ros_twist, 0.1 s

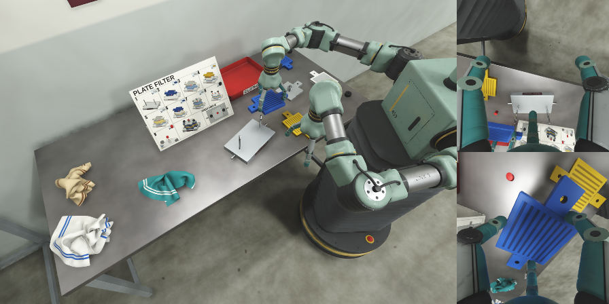R 548 -234 170, -1 0 -100, -47 89 1, 111, tips 0 -56 148, 58 30 148, -61 32 148. L 443 56 211, 0 0 -100, 22 98 0, 142, tips 0 82 147, 71 -41 147, -71 -41 147. Base. Camera 705 561 913, 3 -57 -82, -100 2 -5

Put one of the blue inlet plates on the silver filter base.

right_twist: {linear: {x: 0.105, y: 0.143, z: 0.007}, angular: {x: 0.01, y: 0.03, z: 0.45}}
right_gripper: {position: 0.096}
right_thumb: {thumb_x: 0.000, thumb_y: 0.000, thumb_z: 0.000}
right_index: {index_x: 0.000, index_y: 0.000, index_z: 0.000}
right_middle: {middle_x: 0.000, middle_y: 0.000, middle_z: 0.000}
left_twist: {linear: {x: 0.001, y: 0.003, z: 0.000}, angular: {x: 0.00, y: 0.00, z: 0.00}}
left_gripper: {position: 0.142}
left_thumb: {thumb_x: 0.000, thumb_y: 0.000, thumb_z: 0.000}
left_index: {index_x: 0.000, index_y: 0.000, index_z: 0.000}
left_middle: {middle_x: 0.000, middle_y: 0.000, middle_z: 0.000}
cmd_vel: {linear: {x: 0.000, y: 0.000}, angular: {z: 0.00}}
